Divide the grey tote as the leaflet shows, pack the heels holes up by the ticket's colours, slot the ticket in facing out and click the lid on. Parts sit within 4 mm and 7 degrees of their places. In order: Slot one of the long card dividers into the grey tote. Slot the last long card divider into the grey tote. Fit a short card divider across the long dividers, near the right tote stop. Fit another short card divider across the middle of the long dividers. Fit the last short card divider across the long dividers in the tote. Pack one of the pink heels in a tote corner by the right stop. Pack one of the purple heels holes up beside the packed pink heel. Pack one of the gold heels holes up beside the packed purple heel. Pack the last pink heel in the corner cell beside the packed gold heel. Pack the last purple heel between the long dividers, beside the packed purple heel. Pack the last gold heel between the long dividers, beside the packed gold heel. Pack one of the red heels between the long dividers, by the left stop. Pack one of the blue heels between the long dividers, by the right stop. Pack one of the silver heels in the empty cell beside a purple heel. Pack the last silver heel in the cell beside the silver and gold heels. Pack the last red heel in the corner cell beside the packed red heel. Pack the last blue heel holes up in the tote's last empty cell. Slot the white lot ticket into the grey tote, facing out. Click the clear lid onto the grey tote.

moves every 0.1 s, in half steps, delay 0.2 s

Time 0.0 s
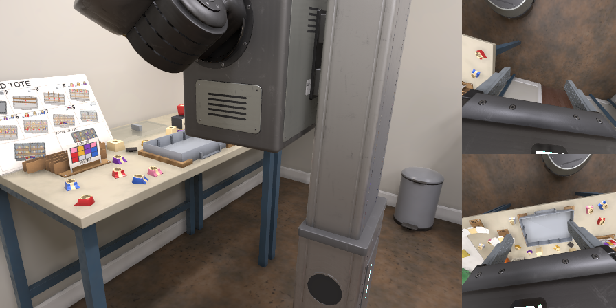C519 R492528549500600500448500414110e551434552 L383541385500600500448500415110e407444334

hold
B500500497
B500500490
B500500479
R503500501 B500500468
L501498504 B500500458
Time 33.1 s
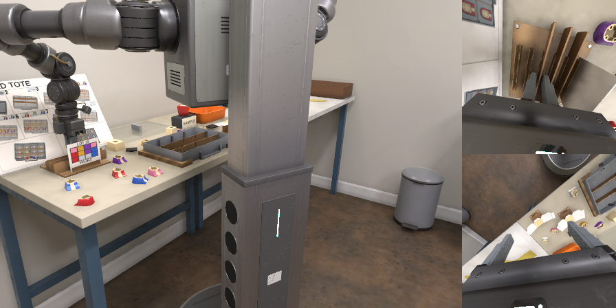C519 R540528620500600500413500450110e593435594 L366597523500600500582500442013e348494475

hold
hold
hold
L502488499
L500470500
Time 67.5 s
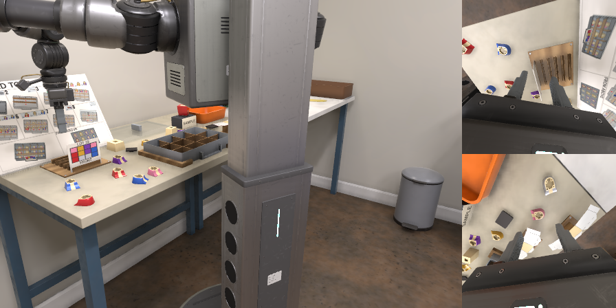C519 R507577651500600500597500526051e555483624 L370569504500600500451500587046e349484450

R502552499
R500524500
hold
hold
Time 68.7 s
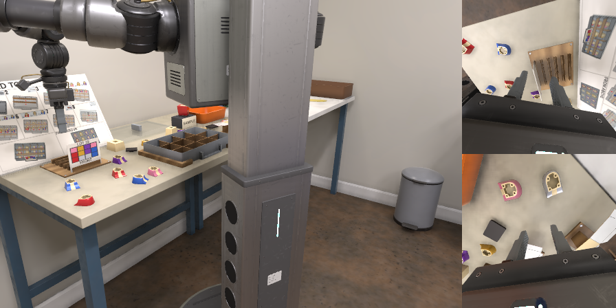C519 R507590651500600500598500520046e554491625 L370569504500600500451500587046e349484450

R483502520500580500500
R481502520500582500500
R483500520500582500500
R483500520500582500500e470510499
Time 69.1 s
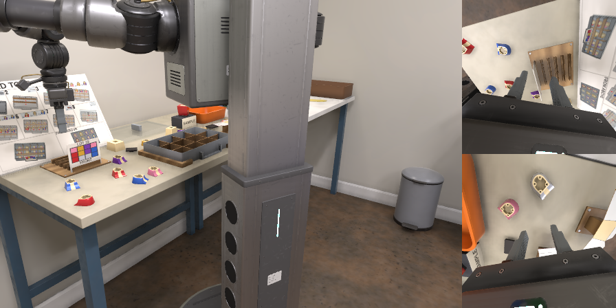C519 R503590655500600500594500465046e549495625 L370569504500600500451500587046e349484450

R481502520500584500500e466512498
R481502520500582500500
R483502518500576500500
R486500517502568499500e474504496
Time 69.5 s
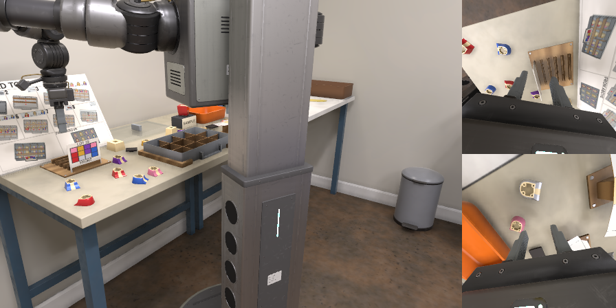C519 R500590659500600499565500424046e545497624 L370569504500600500451500587046e349484450

R490502514502554499500
R493498511500536500500
R497500503500518500500
R498500501500506500500
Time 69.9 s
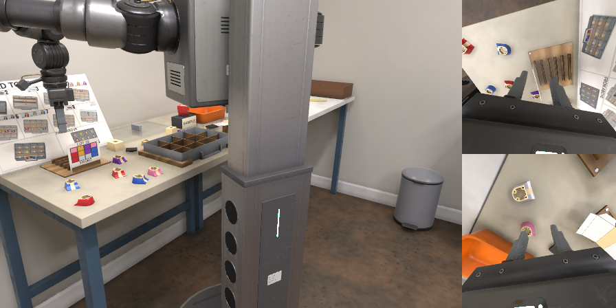C519 R497590662500600500525500403046e538500623 L370569504500600500451500587046e349484450

R500500500
hold
hold
R490500516500502500500
R478500530500504500500
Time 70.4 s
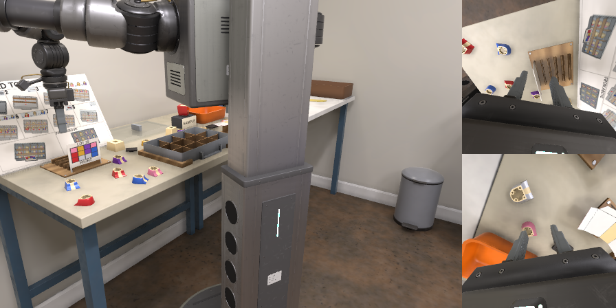C519 R497590662500600500522500402046e538500623 L370569504500600500451500587046e349484450

R473500534500504500500
R475500529
R484498517502502499500
hold
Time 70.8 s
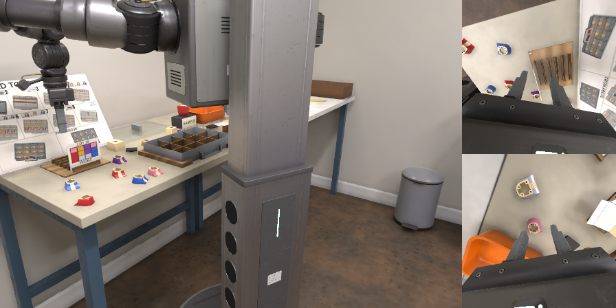C519 R494590667500600499520499402046e528502621 L370569504500600500451500587046e349484450

R501500502
hold
hold
hold
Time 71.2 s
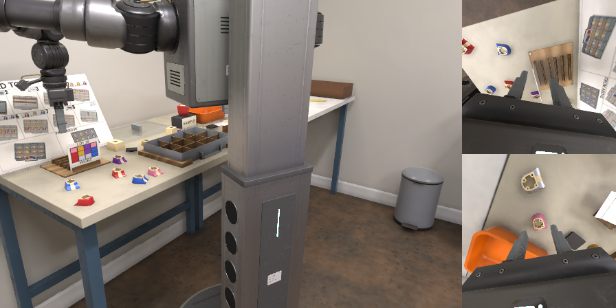C519 R492590669500600500519500402046e522503618 L370569504500600500451500587046e349484450

R500512500
R502526499
R502542499
R498548501
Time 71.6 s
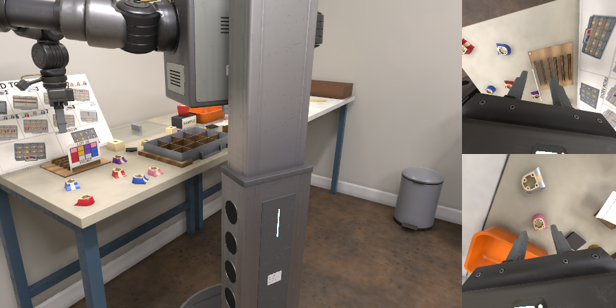C519 R492592669500600500519500402046e521505618 L370569504500600500451500587046e349484450

R498544501
R498530501
R501514502500500500500
R500506500
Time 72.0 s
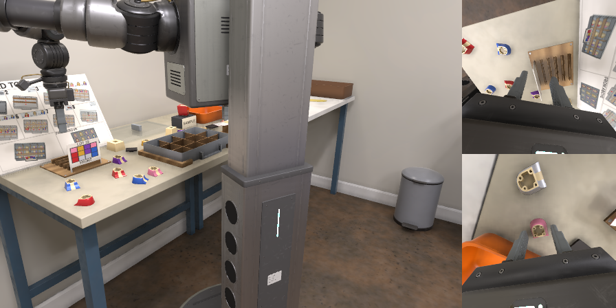C519 R492600669500600500519500402046e517511615 L370569504500600500451500587046e349484450

hold
hold
R500500500500500500480
hold
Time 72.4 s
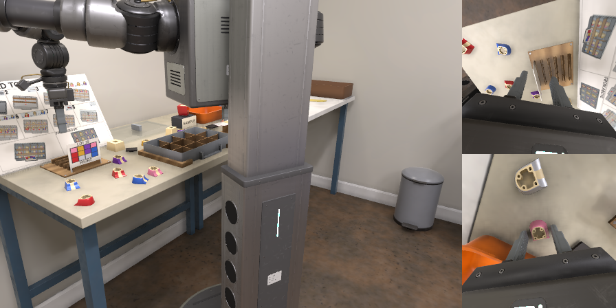C519 R492602669500600500519500402046e515513614 L370569504500600500451500587046e349484450

hold
R502500499
hold
hold
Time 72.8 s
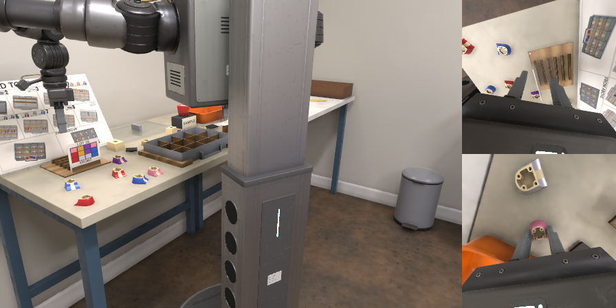C519 R492602669500600500519500402031e515513614 L370569504500600500451500587046e349484450

R500488500500500500494
R500468500
R498452486500490500500
R489440464498470501500
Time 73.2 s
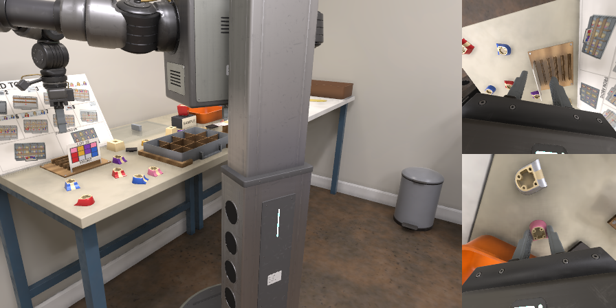C519 R492599669500600500519500402031e516511615 L370569504500600500451500587046e349484450

R478440444500448500500
R471452425500432500500e562436525
R466470410500422500500e541444517
R466480404498418501500
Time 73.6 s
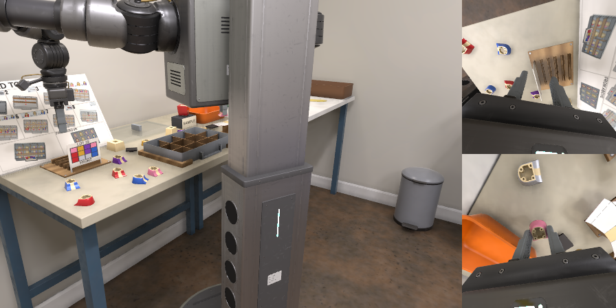C519 R488589660500600501549501413031e531499621 L370569504500600500451500587046e349484450

R465484400498414501500
R465484402497414499500
R465486400497412499500
R463486401497412499500
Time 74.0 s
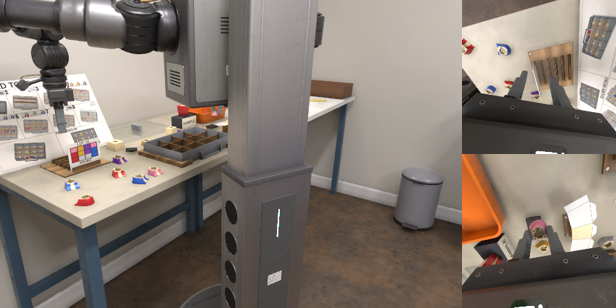C519 R481585643500600501585501448031e534493622 L370569504500600500451500587046e349484450

R462488399498412501500e467470489
R460488399500412500500e460470485
R463488402500412500500
R465492402499412498500
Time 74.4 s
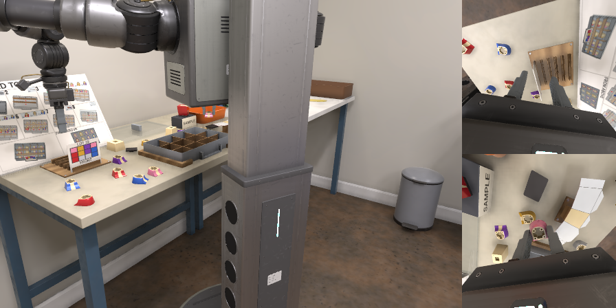C519 R472582620500600500599500515031e527486620 L370569504500600500451500587046e349484450

R464494404498416501500
R467504408498420501500
R472512425498434501500
R481520452500458500500
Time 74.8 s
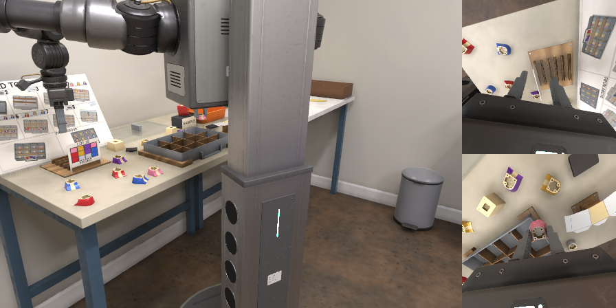C519 R466581603500600500578500562031e520484617 L370569504500600500451500587046e349485450

R490522476500478500500
hold
hold
hold
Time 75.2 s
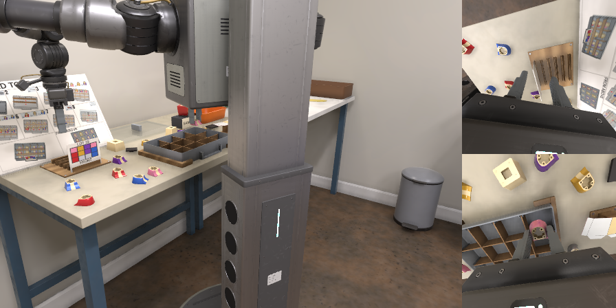C519 R462585595500600500558500582031e512486614 L370569504500600500451500587046e349485450

hold
R500518500
R500540500
R500560500
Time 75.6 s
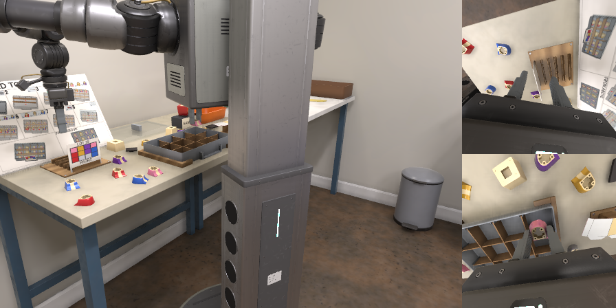C519 R462585595500600500558500581031e512486614 L370569504500600500451500587046e349485450

R500564500
R500558500e488540495
R500544500e490528495
R500524500
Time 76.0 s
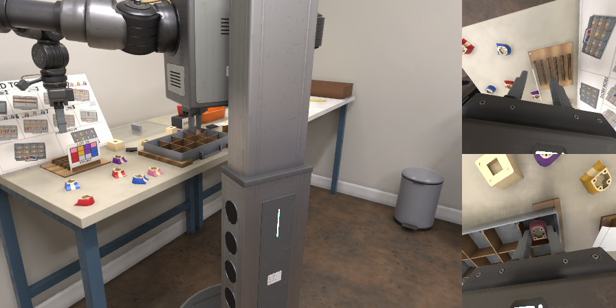C519 R462598595500600500558500581031e510496613 L370569504500600500451500587046e349484450

hold
hold
R502500499500500500510
R502500499500500500505
hold
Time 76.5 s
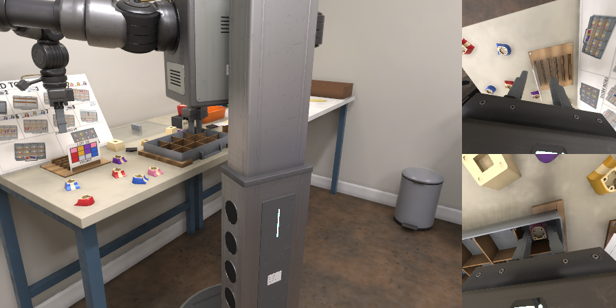C519 R462601595500600500558500581031e509497613 L370569504500600500451500587046e349484450

hold
hold
R500498500
R500494500
R500478500
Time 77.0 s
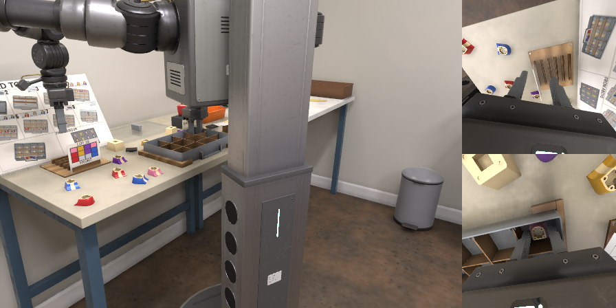C519 R462601595500600500558500581036e509497613 L370569504500600500451500587046e349484450

R500458500
R498436501
R497424503500506500500
R484432522500528500500
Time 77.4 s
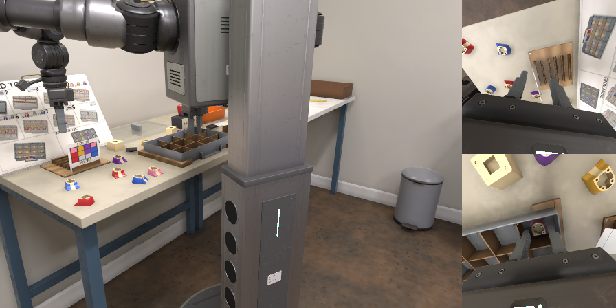C519 R462595595500600500558500581036e510495613 L370569504500600500451500587046e349484450

R469450543500550500500
R458474559498568501500
R453490565498578501500
R452504567500584500500
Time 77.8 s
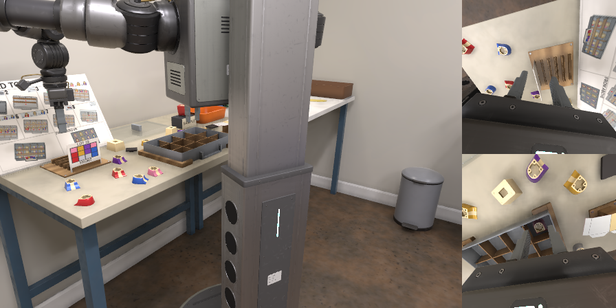C519 R457582602500600500580500561036e511487613 L370569504500600500451500587046e349484450

R451512565500582500500
R451520565502580499500
R457528557502570499500
R469532541502550499500
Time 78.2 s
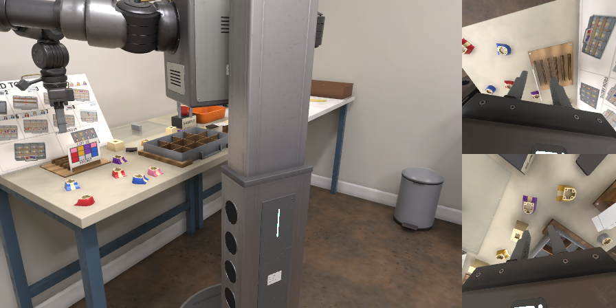C519 R449584614500600499599500514036e506491611 L370569504500600500451500587046e349484450

R484532522500528500500
R494522508501512502500
hold
hold
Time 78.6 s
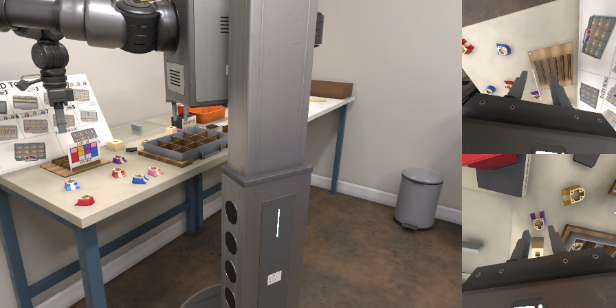C519 R443590621500600499598500482036e498499605 L370569504500600500451500587046e349484450

hold
hold
R501512502500500500510
R503526503
R504542501
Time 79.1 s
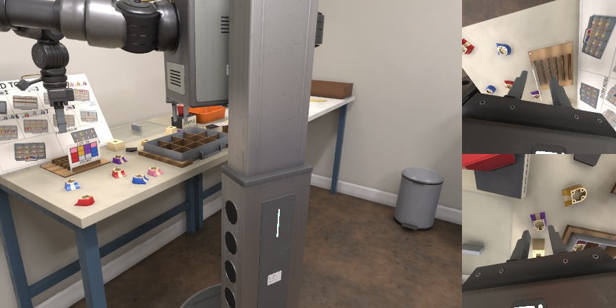C519 R443590621500600500598500482036e498499605 L370569504500600500451500587046e349484450

R503548501502500499500
R500544500
R500532500
R500516500
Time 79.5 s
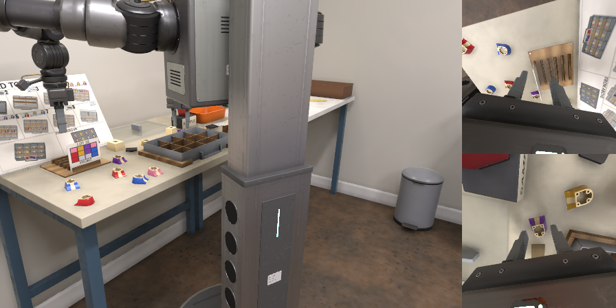C519 R444597622500600500598500482046e497504604 L370569504500600500451500587046e349484450

hold
hold
hold
R500498500500500500480
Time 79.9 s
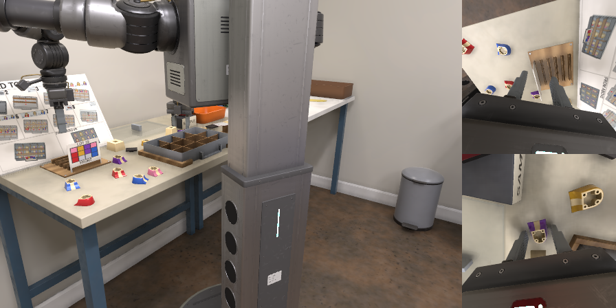C519 R444602622500600500598500482046e496507603 L370569504500600500451500587046e349484450

hold
hold
hold
hold
hold
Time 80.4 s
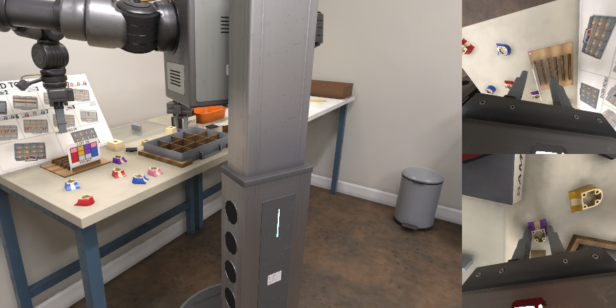C519 R444602622500600500598500482031e496507603 L370569504500600500451500587046e349484450

R500490500500500500494
R500472500
R501448497500504500500e509458514
R502430493500510500500
R505422484500524500500
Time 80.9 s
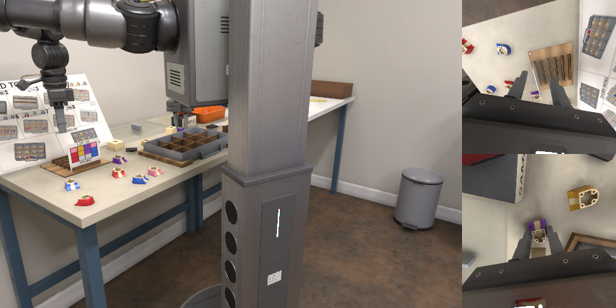C519 R443597622500600500598500481031e497503604 L370569504500600500451500587046e349484450

R507424469498544501500e521444521
R510440457498560501500e519438515
R511458448498570501500e513446507
R514476443499576498500e510464505
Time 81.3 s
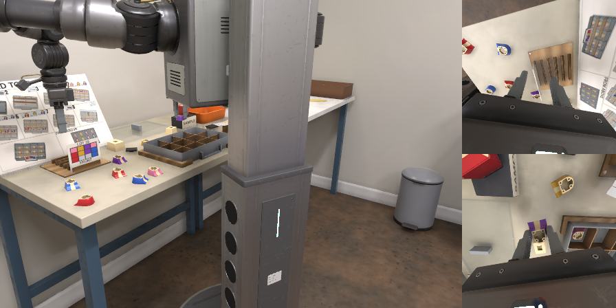C519 R444583617499600500592501461031e500495607 L370569504500600500451500587046e349484450

R513488441500580500500e510482505
R513496441498582501500e504488501
R514496443498584501500e505492503
R514498443497584499500e500494500
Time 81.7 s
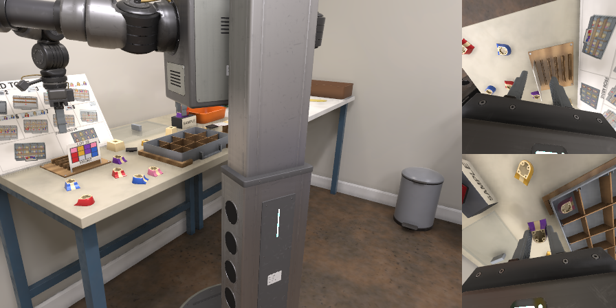C519 R447579606500600501560501420031e503487609 L370569504500600500451500587046e349484450

R515502441498584501500e500498500
R513502440500584500500e494494495
R513504440500584500500e492496494
R512510444500580500500e490512495
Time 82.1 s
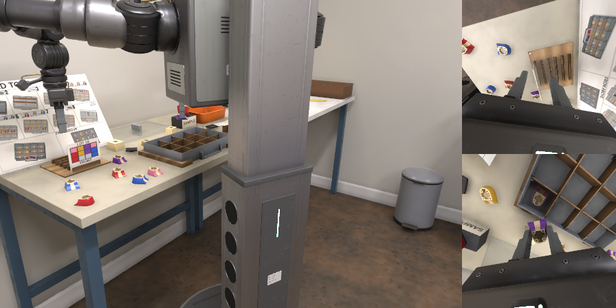C519 R449579594500600500506500400031e503485609 L370569504500600500451500587046e349484450

R512516446498576501500e493526498
R512524457498560501500
R506528473498540501500
R502524487499520498500
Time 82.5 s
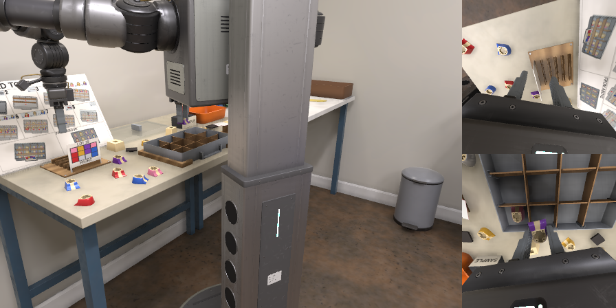C519 R452582582500600500450500414031e501489608 L370569504500600500451500587046e349484450

R501512496500508500500
hold
hold
R502500499
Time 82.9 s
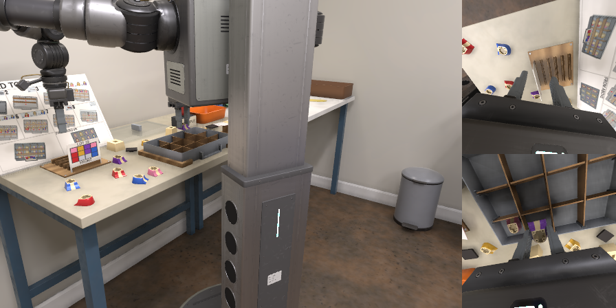C519 R452585580500600500442500419031e500492607 L370569504500600500451500587046e349484450

R502504499
R502520499
R500538500
R501556502
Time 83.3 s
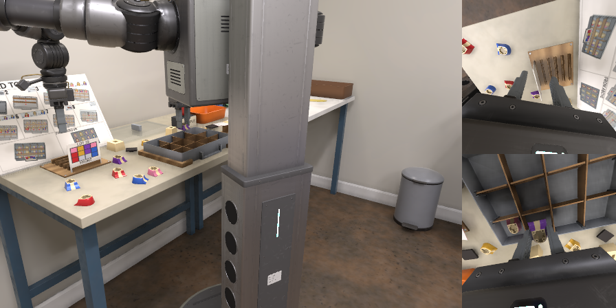C519 R452586580500600500442500419031e500493607 L370569504500600500451500587046e349484450

R501564502
R500558500
R499544498
R499524498
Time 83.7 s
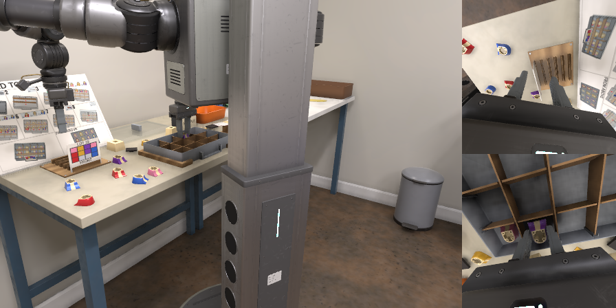C519 R452597580500600500442500418031e500500607 L370569504500600500451500587046e349484450

hold
hold
hold
R500500500
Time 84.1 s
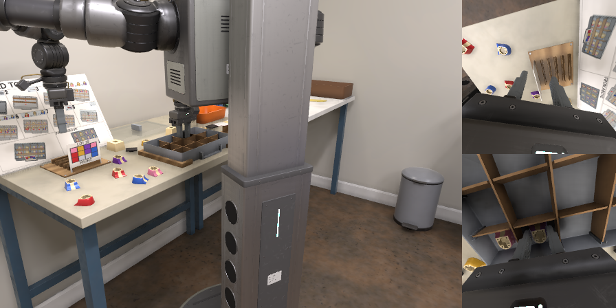C519 R452601580500600500442500418031e499504606 L370569504500600500451500587046e349484450

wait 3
R500500500500500500510
R500500500500500500505
hold
R503500501
hold
hold
